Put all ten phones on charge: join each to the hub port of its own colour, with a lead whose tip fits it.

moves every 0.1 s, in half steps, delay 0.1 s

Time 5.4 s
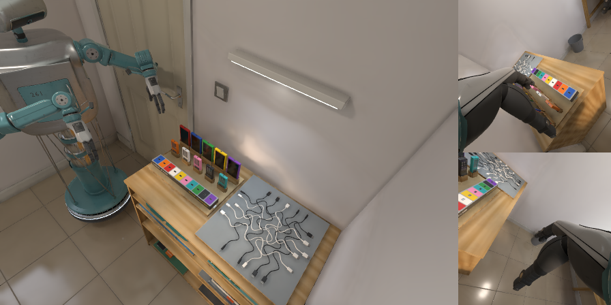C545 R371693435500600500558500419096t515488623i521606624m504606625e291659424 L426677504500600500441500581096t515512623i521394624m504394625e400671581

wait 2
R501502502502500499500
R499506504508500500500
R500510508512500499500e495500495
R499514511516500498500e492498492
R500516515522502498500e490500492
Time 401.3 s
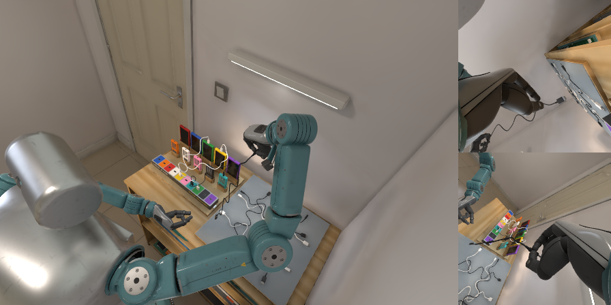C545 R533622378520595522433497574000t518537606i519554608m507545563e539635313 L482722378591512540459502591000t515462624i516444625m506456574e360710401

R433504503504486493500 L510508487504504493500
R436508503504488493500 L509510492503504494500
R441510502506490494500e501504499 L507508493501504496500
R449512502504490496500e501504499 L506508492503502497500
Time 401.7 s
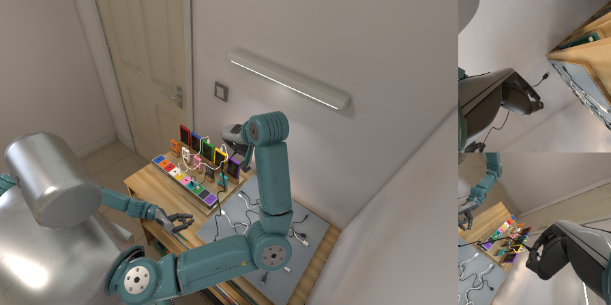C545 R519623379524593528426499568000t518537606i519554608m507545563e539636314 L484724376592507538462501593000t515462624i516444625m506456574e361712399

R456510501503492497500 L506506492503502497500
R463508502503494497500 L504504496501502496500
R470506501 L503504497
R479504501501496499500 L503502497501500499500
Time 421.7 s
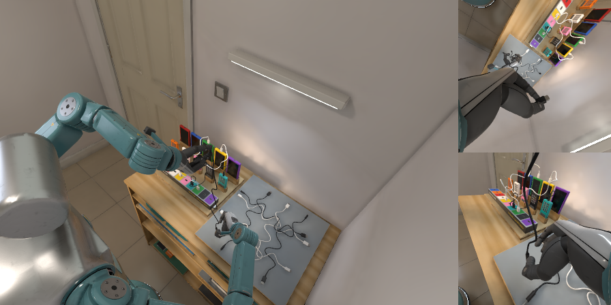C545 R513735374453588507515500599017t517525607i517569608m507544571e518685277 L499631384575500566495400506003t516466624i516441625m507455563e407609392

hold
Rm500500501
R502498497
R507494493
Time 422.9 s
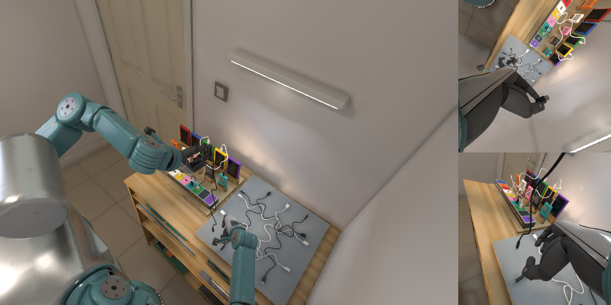C545 R517730366475597505505496600016t517525607i517569608m507543574e520679269 L499631384575500566495400506003t516466624i516441625m507455563e407609392

R491492482502486465500
R492490480502484465500
R490492479502484465500
R490492479502486465500
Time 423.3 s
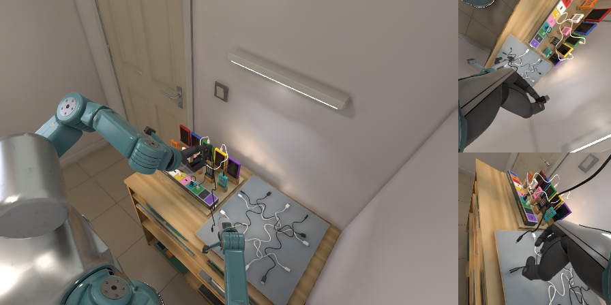C545 R516728361500600506493494600016t517525607i517569608m507543574e519675264 L499631384575500566495400506003t516466624i516441625m507455563e407609392

R489492481502486465500
R492492480502484465500
R492494480502484465500
R490494479504486466500
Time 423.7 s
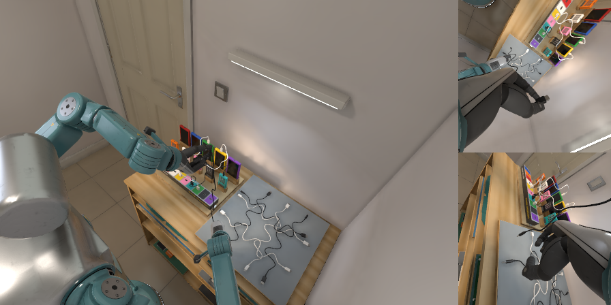C545 R515727357525596509481496598016t517525607i517569608m507543574e519673259 L499631384575500566495400506003t516466624i516441625m507455563e407609392

R488496485505486467500
R485498490506486466500
R483500496509488465500
R481500504514490466500
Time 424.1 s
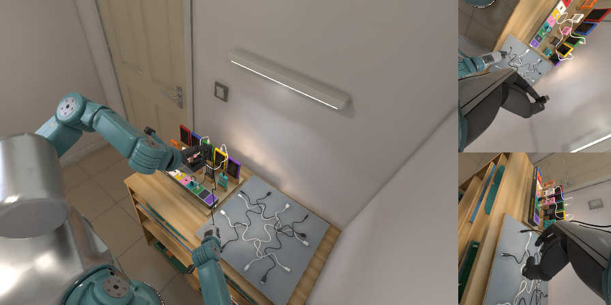C545 R513726355548586516470499595016t517525607i517569608m507543574e518672256 L499631384575500566495400506003t516466624i516441625m507455563e407609392

R477502509517490468500
R477502509517488468500
R479502510518488466500
R480502508516490465500
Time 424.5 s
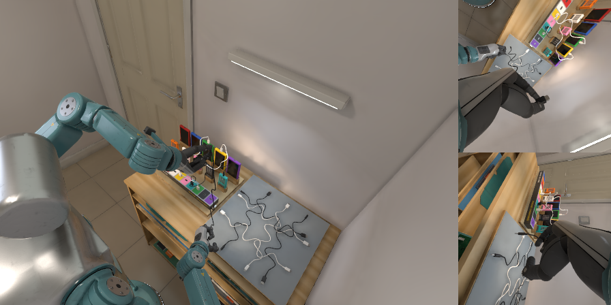C545 R509725357565570530462496592016t517525607i517569608m507543574e516677255 L499631384575500566495400506003t516466624i516441625m507455563e407609392

R478502507516490465500
R479502510518488466500e487528501
R479502510518488466500
R482502509516488465500
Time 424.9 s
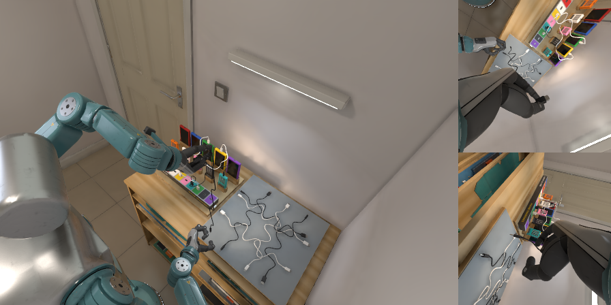C545 R505725359577548543453495588016t517525607i517569608m507543574e513684254 L499631384575500566495400506003t516466624i516441625m507455563e407609392

R482504509515490467500
R482504509517490468500 Lt501476490i505526488
R482504509517490468500
R483504508517490468500
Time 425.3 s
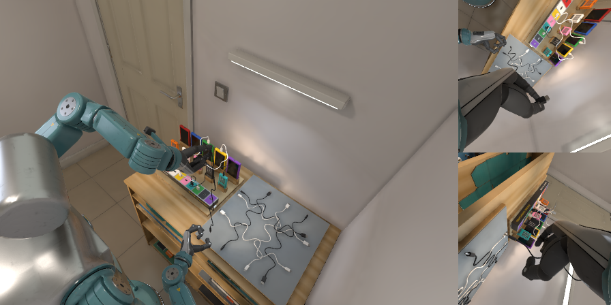C545 R501725361581523553446497584016t517525607i517569608m507543574e509691254 L499631384575500566495400506003t515466624i516442625m507455563e407609392

R486502507513490473500
R489502505508492481500
R495500504504496491500
hold
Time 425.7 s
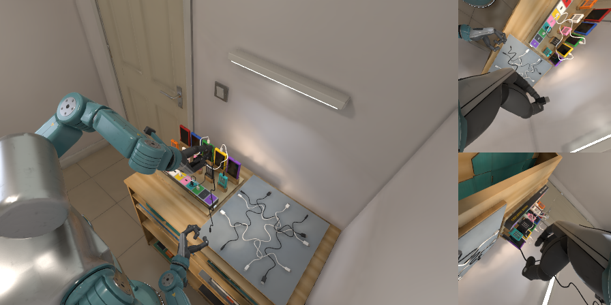C545 R499725363580504559440500580016t517525607i517569608m507543574e506695255 L499631384575500566495400506003t513466624i516442625m507455563e407609392

hold
R500500500
Lt505476491i504525488
hold
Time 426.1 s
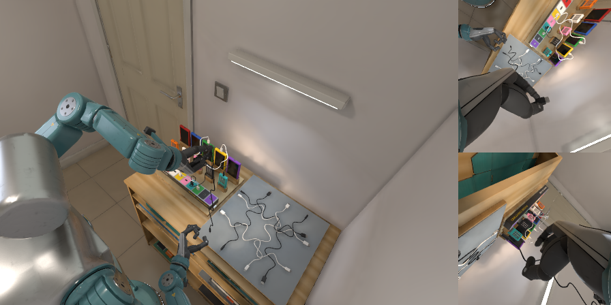C545 R499725363580504560440500580016t517525607i517569608m507543574e506696255 L499631384575500566495400506003t513466624i516442625m507455563e407609392

R500502500498500503500 L500504500
R502504501494500508500 L500510500
R505508503488498514500 L500516500
R507510504483498518500 L500520500t506476490
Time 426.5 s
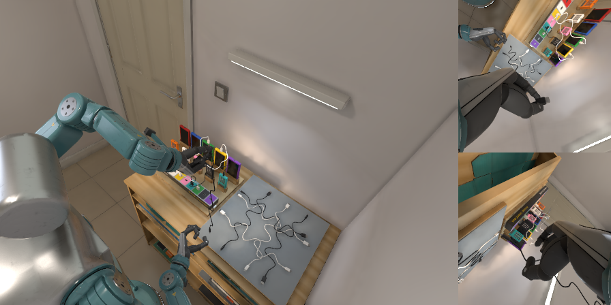C545 R499726363580509560440500580016t517525607i517569608m507543574e506695255 L499632384575500566495400506003t513466624i517442625m507455563e408609392

R508512506479498524500 L500520500
R507514507478496529500 L500516500
R507516507477496530500 L500510500
R510516507474496531500 L500506500
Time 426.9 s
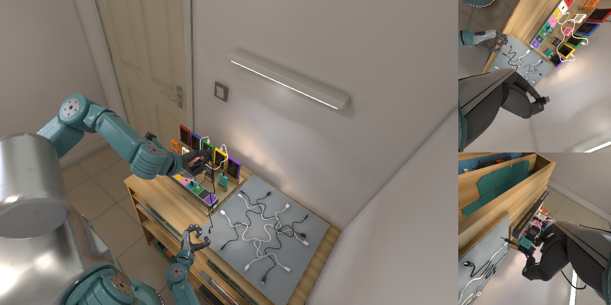C545 R500730364575532558438501579016t517525607i517569608m507543574e509691256 L499636384575500566495400506003t514466624i517442625m507455563e408611393

R509516508474496531500 L500506500t506476491
R510518507475496529500 L500506500
R510520507475498529500 L500506500
R510518507476498532500 L500506500
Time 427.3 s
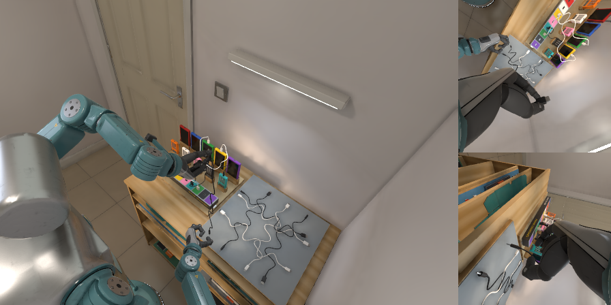C545 R502734366564557552436501577016t517525607i517569608m507543574e514685259 L499637384575500566495400506003t515466624i517442625m507455563e408611393

R507516507478498529500
R507512507482498524500 L500504500
R504508505486498517500
R503506502492498512500 L500502500t505475490i503524489
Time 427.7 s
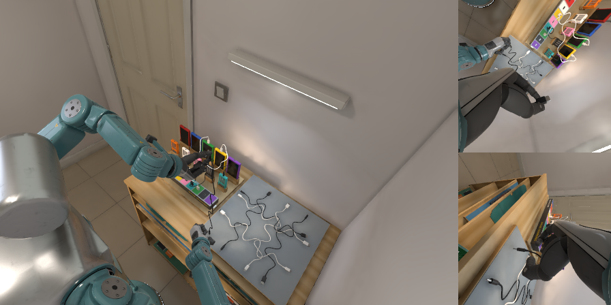C545 R503737367550575543435500576016t517525607i517569608m507543574e518679264 L499638384575500566495400506003t516467624i517442625m507455563e408611393

hold
hold
R500500500
hold
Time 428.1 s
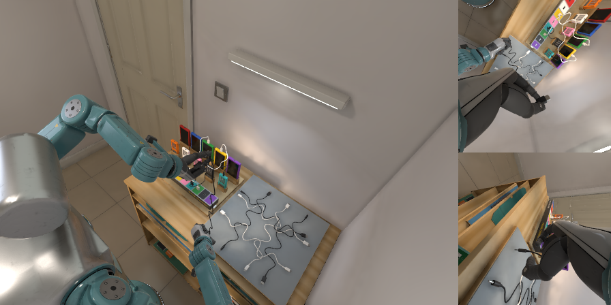C545 R503738367547577542434500575016t517525607i517569608m507543574e519678265 L499639384575500566495400506003t517467624i517442625m507455563e409612393

hold
hold
hold
R499502502502500497500t500501500
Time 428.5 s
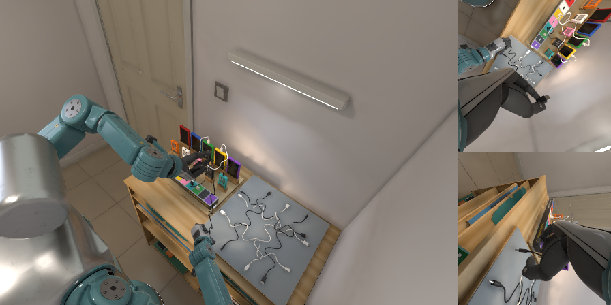C545 R503738367548577542434500575016t517525607i517569608m507543574e519678265 L499639384575500566495400506003t517467624i517442625m507455563e409612393

R499506502506498492500t500507498i500494498m500500499
R498510503512494486500t500502500i500498500m499500500
R497514505518492481500t500504499i500496499
R498516506522490478500t501512496i502489496m500500498
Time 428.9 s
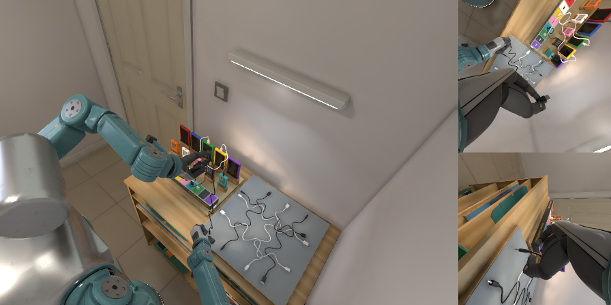C545 R503739368552571548432500573011t517529606i517566607m506543574e518680264 L499639384575500566495400506003t517467624i517442625m507455563e409612393

R497518508523490477500t500498500i500499500m500500501e477538484
R497518508524490475500t501504498i501494498m500500499e472544484
R497518508525490474500t500494503i499506503m500500502
R497518508525490474500t500496502
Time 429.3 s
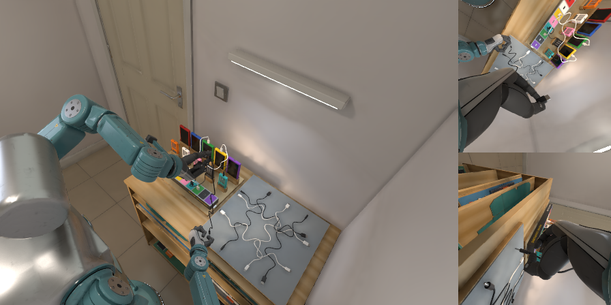C545 R503743370558552562427500568004t518533604i518560605m506543573e513688261 L499639384575500566495400506003t517467624i517442625m507455563e408612393

R497518508524490475500i499505502
R500516510521490476500
R502516511517492478500
R508514513513496485500
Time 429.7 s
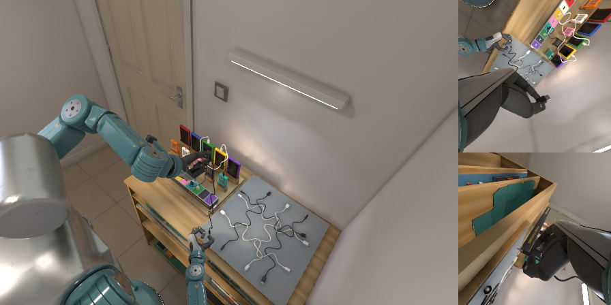C545 R503745373561530574422503563011t518529607i518566608m506543575e501702256 L499639384575500566495400506003t517467624i517442625m507455563e408612393

R512512515509498490500
R511506512
R508504510
Lt502475490
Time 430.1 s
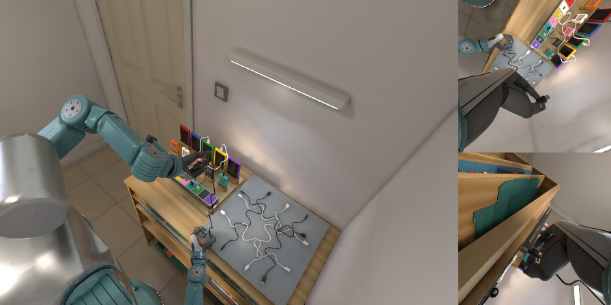C545 R505747376561522576421504562011t518528607i517566608m506543575e490712256 L499639384575500566495400506003t517467624i517442625m507455563e409612393

hold
hold
Rt500505500i501495500
hold
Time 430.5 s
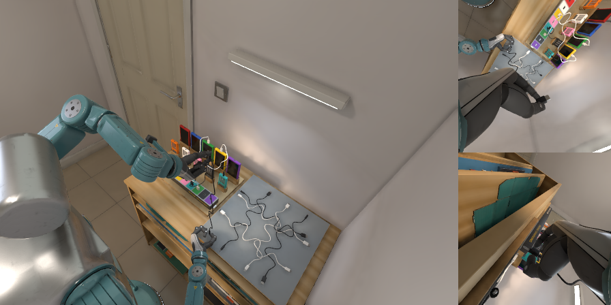C545 R505747376561522576422504562010t518529607i518565608m506543575e490712257 L499639384575500566495400506003t517467624i517442625m507455563e409612393

Ri500495500
Ri500495500
Rt500501500i500495500
Rt500502500i501495500
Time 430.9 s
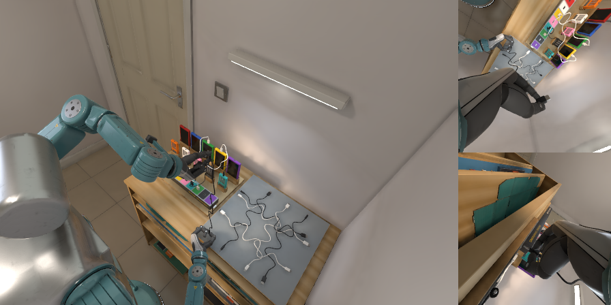C545 R505747376561522576422504562002t518534607i518558608m506543575e490712257 L499639384575500566495400506003t517467624i517442625m507455563e409612393

Rt500503500i501495500
Rt500503500i501495500
Rt500503497i500496497m500500499
Rt501512492i502488491m500500497
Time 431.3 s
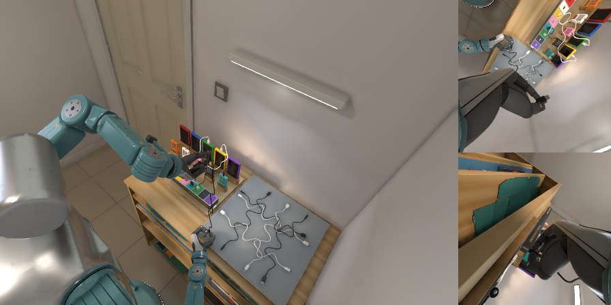C545 R505747376561522576422504562000t518535607i519555609m506543575e490712257 L499639384575500566495400506003t517467624i517442625m507455563e409612393

Rt503520486i504482485
Rt504522485i505480484m500500497
R499494502499500502500t503523485i504479484m500500497
R499488504498504503500t503522486m500500497
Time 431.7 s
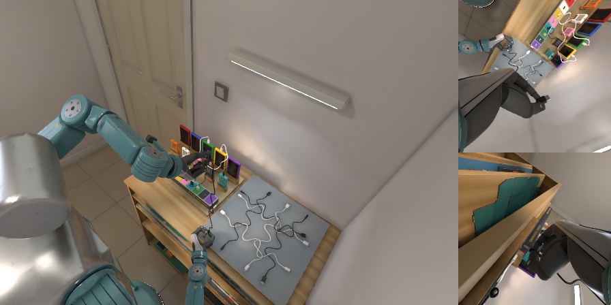C545 R505747376561523576422504562000t518537605i519553607m506543571e490712257 L499639384575500566495400506003t517467624i517442625m507455563e409612393

R497478508494508508500m500500497
R497466508491514513500m500500497
R501456506486518517500e583424534
R503448507484520520500t503522485m500500497e569430537
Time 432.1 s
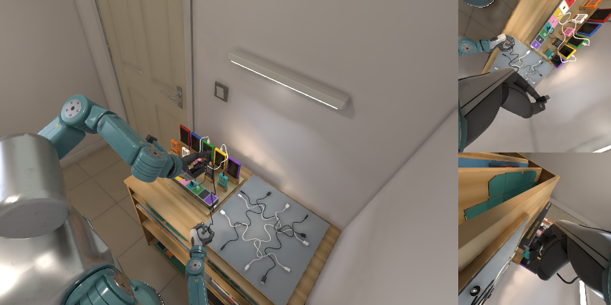C545 R505742377565531570426502568000t518537605i519553608m506543567e502703260 L499639384575500566495400506003t517467624i517442625m507455563e409612393

R509440508482516519500
R517432511484508516500
R528420512487496513500i505479483m500501498
R537412513489488512500
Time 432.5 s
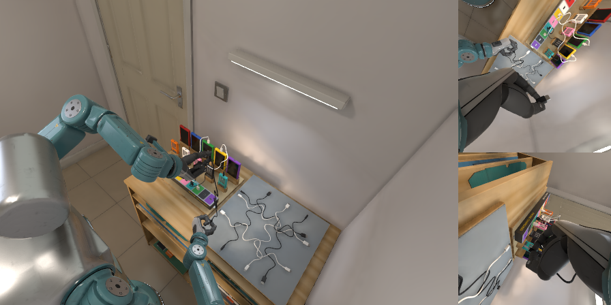C545 R507729379566546559433501574000t518537605i519553608m506543565e515689267 L499639384575500566495400506003t517467624i517442625m507455563e409612393

R542410514492484509500
R542418514494482508500
R534434511496484507500
R524454507498490503500
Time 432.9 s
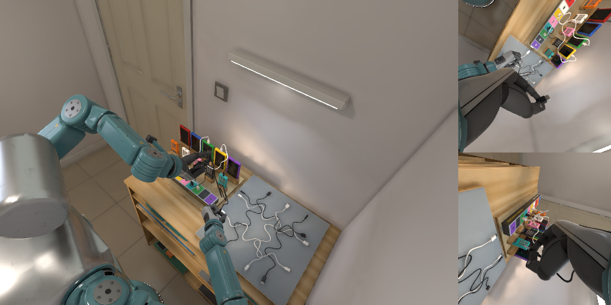C545 R515711381556553564424501565000t518537605i519553608m506544563e522670268 L499639384575500566495400506003t517467624i517442625m507455563e409612393

R514474505499496502500
R506488502
hold
hold
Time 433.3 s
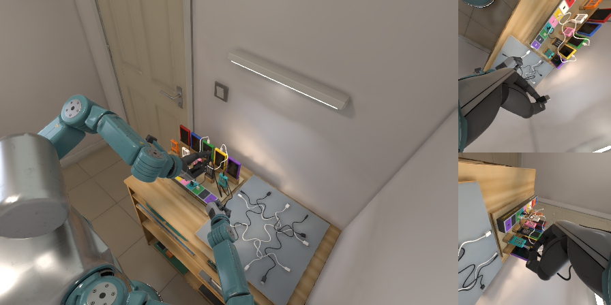C545 R518706382553554565422501563000t518537605i519553608m506544563e523662268 L499639384575500566495400506003t517467624i517442625m507455563e409612393

hold
Lt502475490
hold
hold
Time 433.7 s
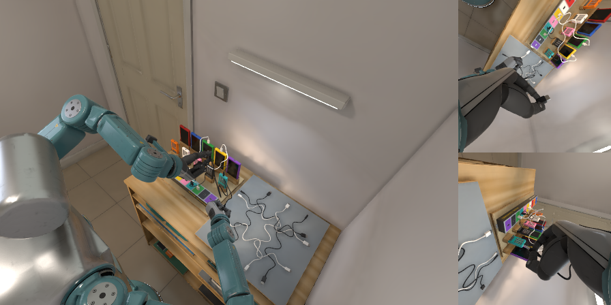C545 R518706382553554565422501563000t518537605i519553608m506544563e523662268 L499639384575500566495400506003t517467624i517442625m507455563e409612393

hold
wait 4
B504503506
B514512521
B526522538
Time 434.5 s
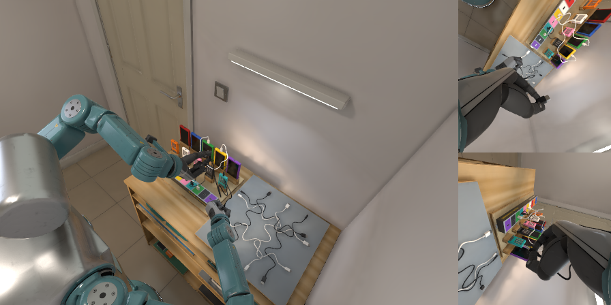C545 R517706385552554566421500562000t518537605i519553608m506544563e524662275 L498638386574500567495400505003t517467624i517442625m507455563e406612397

B534530549
L499502512500502500500 B535532552
B530528545
B520518530
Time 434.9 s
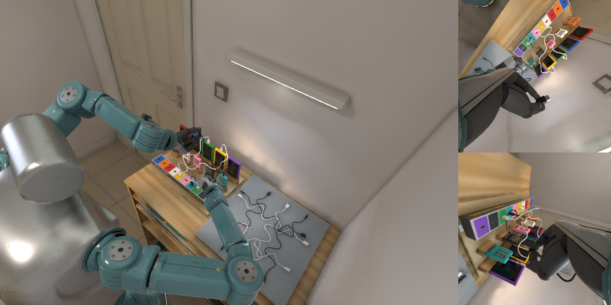C545 R505707418543555572414501551000t518537605i519553608m506544563e526662305 L486639417565500576495400505003t517467624i517442625m507455563e395612413

B508507512
hold
hold
L499500499500498500500
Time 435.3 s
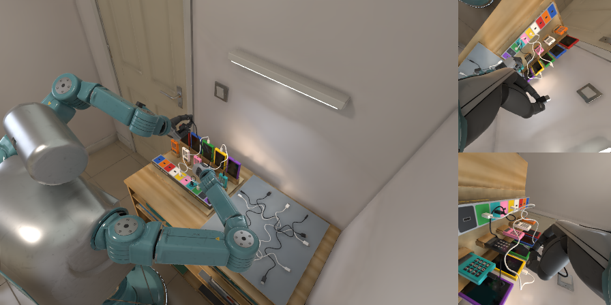C545 R498706431539554574412501547000t518537605i519553608m506544563e526662320 L479639429561500579494400504003t517467624i517442625m507455563e388612421

hold
hold
hold
hold
